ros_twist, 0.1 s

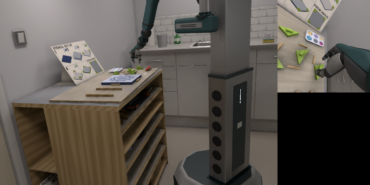R 639 103 930, -1 -3 -100, 98 19 -2, 24, tips 15 20 124, 15 74 125, 7 43 74. Base. Camera -869 1216 1227, 77 -57 -28, -61 -79 -9

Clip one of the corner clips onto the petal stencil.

twist: {linear: {x: 0.012, y: -0.023, z: -0.005}, angular: {x: 0.01, y: 0.02, z: -0.04}}
gripper: {position: 0.020}
thumb: {thumb_x: 0.000, thumb_y: 0.018, thumb_z: 0.000}
index: {index_x: 0.000, index_y: 0.000, index_z: 0.000}
middle: {middle_x: 0.000, middle_y: 0.000, middle_z: 0.000}
cmd_vel: {linear: {x: 0.000, y: 0.000}, angular: {z: 0.00}}
